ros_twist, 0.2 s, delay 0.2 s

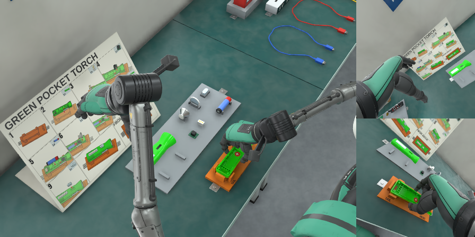R 422 -46 43, 0 1 -100, 99 12 0, 24, tips 14 19 125, 15 71 125, 7 45 63, -10 43 56, -22 42 51. L 548 257 374, 0 0 -100, -100 0 0, 96, tips 15 12 123, 21 -106 124, 4 -106 125, -12 -107 122, -28 -104 102. Camera 47 624 1157, 41 -47 -79, -75 -66 1

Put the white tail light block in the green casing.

right_twist: {linear: {x: 0.001, y: 0.000, z: 0.040}, angular: {x: 0.00, y: 0.00, z: 0.00}}
right_gripper: {position: 0.030}
right_thumb: {thumb_x: 0.000, thumb_y: -0.008, thumb_z: 0.000}
right_index: {index_x: 0.000, index_y: 0.020, index_z: 0.000}
right_middle: {middle_x: 0.000, middle_y: -0.004, middle_z: 0.023}
right_ring: {ring_x: 0.001, ring_y: -0.006, ring_z: 0.011}
right_little: {little_x: 0.000, little_y: 0.000, little_z: 0.000}
left_twist: {linear: {x: 0.000, y: 0.000, z: 0.000}, angular: {x: 0.00, y: 0.00, z: 0.00}}
left_gripper: {position: 0.096}
left_thumb: {thumb_x: 0.000, thumb_y: 0.000, thumb_z: 0.000}
left_index: {index_x: 0.000, index_y: 0.000, index_z: 0.000}
left_middle: {middle_x: 0.000, middle_y: 0.000, middle_z: 0.000}
left_ring: {ring_x: 0.000, ring_y: 0.000, ring_z: 0.000}
left_little: {little_x: 0.000, little_y: 0.000, little_z: 0.000}
